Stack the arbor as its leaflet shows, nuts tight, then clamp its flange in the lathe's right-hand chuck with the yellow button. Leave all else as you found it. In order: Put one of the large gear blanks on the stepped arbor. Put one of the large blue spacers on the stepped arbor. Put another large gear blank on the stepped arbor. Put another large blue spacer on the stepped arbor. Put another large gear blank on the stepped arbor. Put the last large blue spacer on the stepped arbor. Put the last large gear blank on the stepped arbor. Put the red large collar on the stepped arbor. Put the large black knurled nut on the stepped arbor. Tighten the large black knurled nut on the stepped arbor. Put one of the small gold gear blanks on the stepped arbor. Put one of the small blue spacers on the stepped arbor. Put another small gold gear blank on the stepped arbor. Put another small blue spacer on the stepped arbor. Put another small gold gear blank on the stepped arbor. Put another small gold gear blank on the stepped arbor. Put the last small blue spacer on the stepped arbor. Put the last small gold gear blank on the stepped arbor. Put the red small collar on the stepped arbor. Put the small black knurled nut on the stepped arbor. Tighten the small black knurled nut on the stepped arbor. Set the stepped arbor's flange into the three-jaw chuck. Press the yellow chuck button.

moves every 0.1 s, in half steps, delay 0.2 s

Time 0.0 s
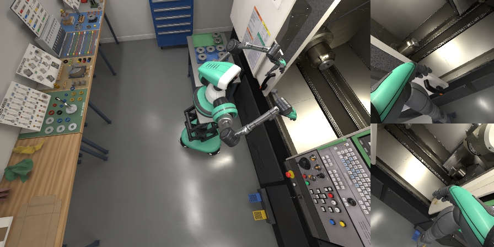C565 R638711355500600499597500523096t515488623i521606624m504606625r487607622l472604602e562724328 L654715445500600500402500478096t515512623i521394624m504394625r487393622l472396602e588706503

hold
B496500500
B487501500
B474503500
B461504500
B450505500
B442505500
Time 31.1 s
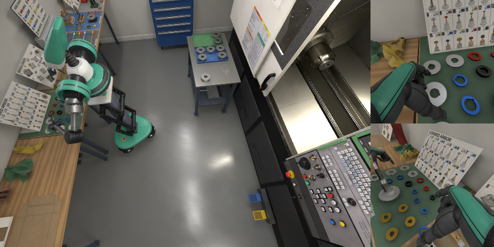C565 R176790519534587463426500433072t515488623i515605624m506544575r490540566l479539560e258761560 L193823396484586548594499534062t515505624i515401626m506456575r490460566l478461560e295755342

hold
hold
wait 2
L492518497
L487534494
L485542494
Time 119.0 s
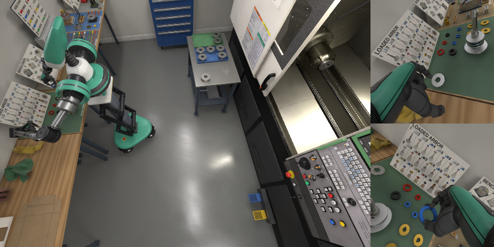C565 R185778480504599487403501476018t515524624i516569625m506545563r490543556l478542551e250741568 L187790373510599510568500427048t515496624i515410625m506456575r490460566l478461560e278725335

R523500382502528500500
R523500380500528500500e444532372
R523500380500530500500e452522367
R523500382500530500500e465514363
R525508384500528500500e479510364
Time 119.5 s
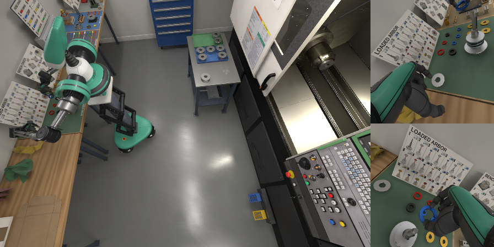C565 R190778449500599486400500502018t515524624i516569625m506545563r490543556l478542551e234754539 L187790373510599510568500427048t515496624i515410625m506456575r490460566l478461560e278725335

R522520390500526500500
R519546410500520500500
R515568431500516500500
R509594461500510500500
R504610482e525530491
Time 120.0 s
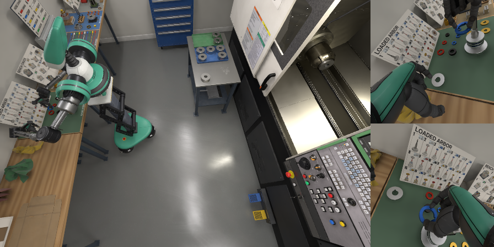C565 R195785422497599487403500524018t515524624i516569625m506545563r490543556l478542551e230757507 L187790373510599510568501427048t515496624i515410625m506456575r490460566l478461560e278726335

R502620498e526530505
R502622502e525530507
R501616504e526528503
R502608502e524524499
R502582502
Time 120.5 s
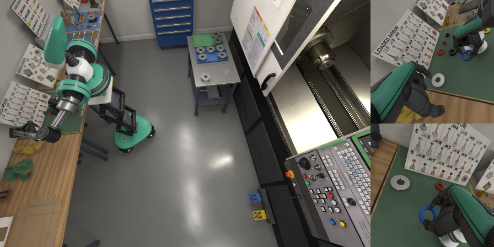C565 R196810418496599487404500528018t515524624i516569625m506545563r490543556l478542551e236764501 L187790373510599510568500427048t515496624i515410625m506456575r490460566l478461560e278725335

R502558502
R502542502
R500532502t501513497i501488497
R500528502t500506499i500494499
R502526502t500504499i500496499
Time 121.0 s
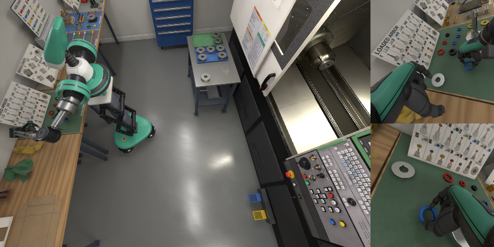C565 R196830418496599487404500527018t515524624i516569625m506545563r490543556l478542551e241769500 L187790373510599510568501427048t515496624i515410625m506456575r490460566l478461560e278725335

R500516502
R500506500
hold
hold
hold
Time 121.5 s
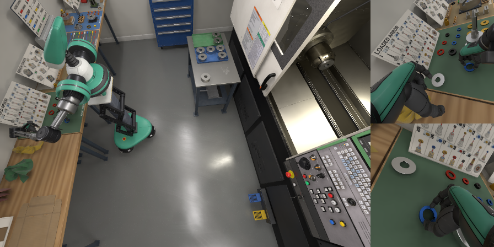C565 R196835418496599487404500527018t515524624i516569625m506545563r490543556l478542551e242770499 L187790373510599510568501427048t515496624i515410625m506456575r490460566l478461560e278725335

hold
R500502502
R500506500
R500508500
R500498500t500506499i500495499
Rt500507499i500494499
R500500500
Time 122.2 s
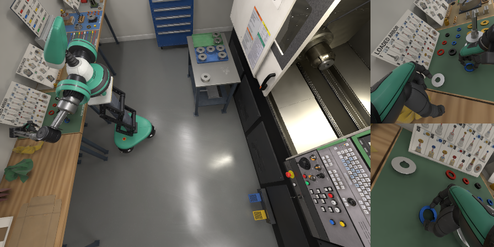C565 R196835418496599487404500527018t515524624i516569625m506545563r490543556l478542551e243770499 L187790373510599510568501427048t515496624i515410625m506456575r490460566l478461560e278725335

Rt501507499
hold
hold
Ri501494499 L501508504504492499500t500497500i500504500
Rt500502499i500498499m500499503r500499502l500499501 L505518511509482495500t500495500i500506500
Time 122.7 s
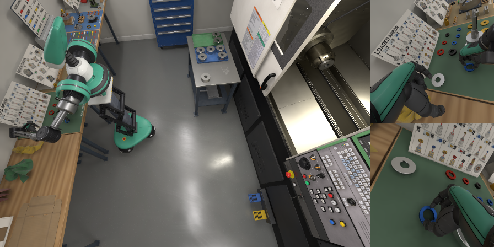C565 R196835418496599487404500527018t515524624i515569625m506545563r490543556l478542551e243770499 L187790373510599510568501427048t515496624i515410625m506456575r490460566l478461560e278725335

Rt500496500i500504500m500498507r500498506l501497504 L508530519515470490500t500495500
R500496500t500493500i500507500m500499507r500499506l500499506 L509540525522458489500t500495500i500505500
R500480500t500492501i500508501m500500506r500499504l501499507 L512548530526450487500t500496500i500504500
R500458500m500501506r500500502 L516552534528448485500
R500430502494498501500t500498500r500500502l501499503 L517554544526446487500t501488499i501512499m500500498r500500498l501500498
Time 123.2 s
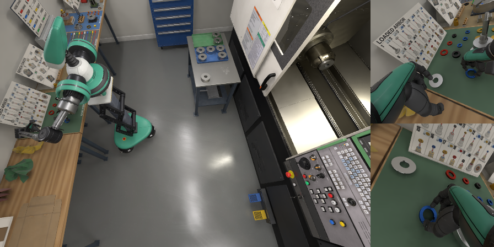C565 R196835418496599487404500527019t515523624i515570624m506543567r490541559l478540553e243770499 L188794376512597519579502438041t515491624i515416625m506456575r490460566l478461560e280727334

R500414504490496503500m500500503r500500502 L518554551521444491500t500499500i500502500m500500499r500500501l501500500
R500420504488496502500r500500502e481488536 L516544548513454494500t500492499i500508499m500500498r500500499l500500499
R500438502488496502500r500500502e484488528 L513532542508466497500t499505500i499494500m500500501r500500501l500500501e494492499
R500448502488496502500i500499500 L509524537504472499500e494498501
R500450502488496502500r500499501 L512524536504474499500i500494501
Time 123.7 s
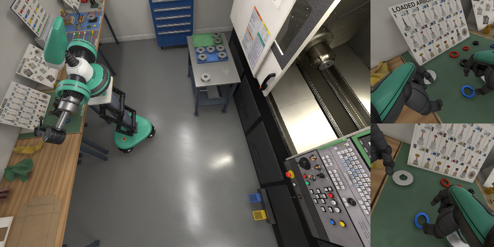C565 R196820418495598482403500526029t515517624i515578625m506544574r490541564l479539559e239768505 L192808388507589545598501481029t516484624i516424625m506456573r490460565l479461559e283730333

R500446502488496502500r500499501 L513526540504474499500
R500440502488496502500 L512528546502472500500
R500434502486494502500 L512528552502468500500
R500432504483494504500e488488529 L511528554500466502500
R496420516481490504500e488482545 L514534564500462502500e516586534
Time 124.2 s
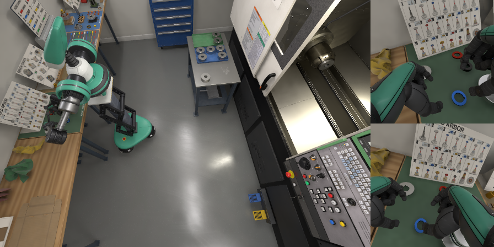C565 R196804419494595470402500522028t515517624i515577625m506544574r490540566l479539559e237766512 L195816400497587549600499508035t515487624i515419626m506456574r490460566l479461559e284735335

R492410529479484503500e490480563 L517540573500458502500
R483422552480476501500e499476591 L516534565500460502500
R476448576484468502500e508470614 L512522548500472502500
R470474597492462501500 L507512527500484500500
R468498611496460501500
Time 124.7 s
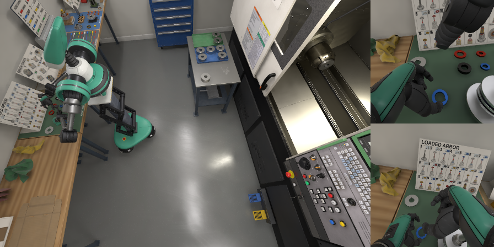C565 R195786422495589455401500512028t515517624i515577625m506544574r490540566l479539559e235762526 L198823414482586547593500537035t515487624i515419626m506456574r490460566l479461559e286755344

R465510617498458500500
R465516617500458500500
R463514616500458500500
R463516618500460500500
R461516618500460500500
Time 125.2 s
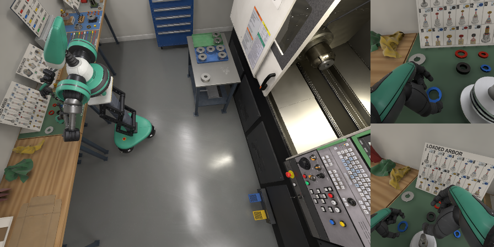C565 R188782448511587452402500478028t515517624i515577625m506544574r490540566l479539559e243750557 L199826419477586545589500546035t515487624i515419626m506456574r490460566l479461559e286759347

R459516618500460500500
R461516616500460500500
R465516615500458498500
R465516615500458498500
R466514613500458500500
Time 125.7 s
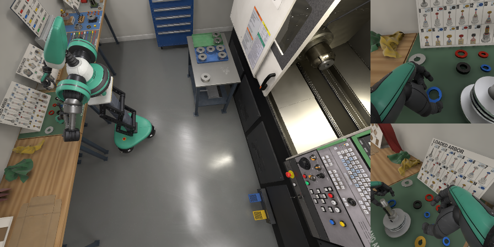C565 R179786478527587459417500445028t515517624i515577625m506544574r490540566l479539559e249740568 L199826419477586545589500546035t515487624i515419626m506456574r490460566l479461559e286759347

R468514607500460500500
R471514601502462500500
R478510580502468500500
R485508555502476500500
R493504527
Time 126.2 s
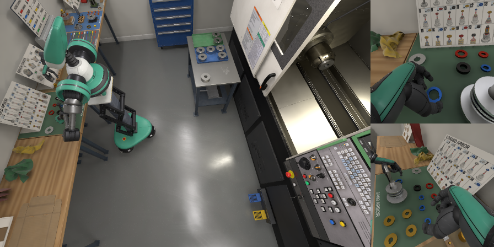C565 R171789510541586471444499417028t515517624i515577625m506544574r490540566l479539559e243742562 L199826419477587545589500546035t515487624i515419626m506456574r490460566l479461559e286759347

R499502510
R500500502502498500500
hold
hold
hold
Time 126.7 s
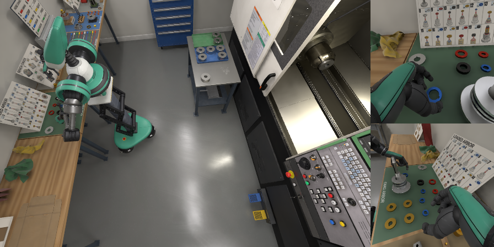C565 R169790517544587476453500412028t515517624i515577625m506544574r490540566l479539559e238742558 L199826419477586545589500546035t515487624i515419626m506456574r490460566l479461559e286759347

hold
L498510498
L495522495
L493534493498500502500
L493540491
L495536495
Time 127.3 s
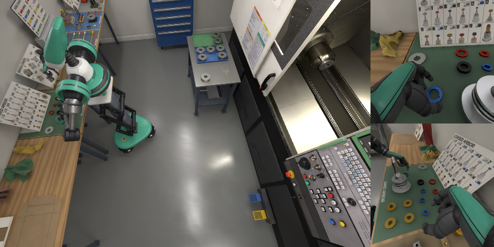C565 R168790517544587477454500411028t515517624i515577625m506544574r490540566l479539559e238742557 L199827418477587545589500546035t515487624i515419626m506456574r490460566l479461559e286760347

L498526498500500500500
L500514500
hold
hold
hold
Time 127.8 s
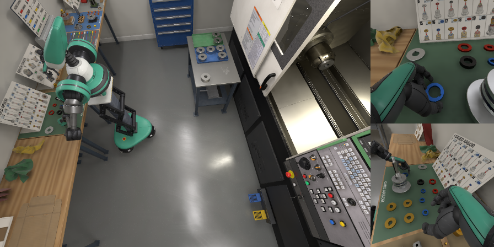C565 R168790517544587477454500411028t515517624i515577625m506544574r490540566l479539559e238742557 L197836417477587544589501546035t515487624i515419626m506456574r490460566l479461559e286763350

Lt501494501i500505500
hold
Lt500495500i500505499
Lt500495500i500506500
hold
Lt500498500i500503500
Lt500494499i501506499m500500498r500500499l500500499
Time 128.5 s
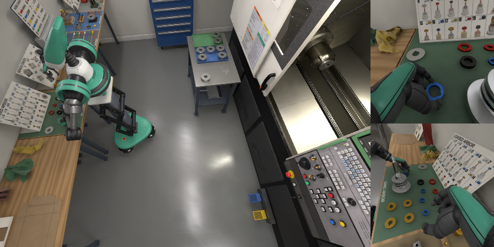C565 R168790517544587477454500411028t515517624i515577625m506544574r490540566l479539559e238742557 L197836417477587544589501546026t515482625i515425625m506456574r490460566l479461559e286763350

Lm500500497r500500497l500500498
Lt500491499i500508499m500500497
Lt500492499i500506499m500500497r500500497l500500498
Lt500493499i500507499r500499498l500500498
Lt500493498i501508498m500500497r500499498l500499498
Lt500492498i501509498r500499498l500499498
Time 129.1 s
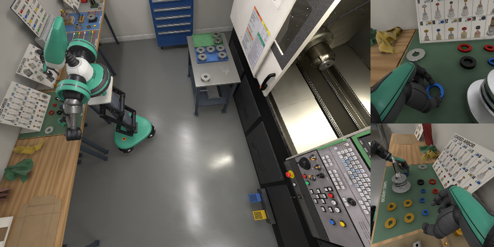C565 R169790518544587477454500411028t515517624i515577625m506544574r490540566l479539559e238742557 L197835417477587544589501546018t516476624i515430625m506456571r490460563l479460557e286763350

L502494500t500491498i501510498m500500498r500499498l500499498
L502478500t500489498i501511498m500500498r500499498
L499452506500504500500t500488497i501512497m500500498r500499498l501500498
L499430512500508500500t500492498i501508498m500500497r499499497l500499498e489468476
L501416522500514500500t500494499i501506499l500499498
L502406534502524498500t500492498i501508498m500499498l500499498
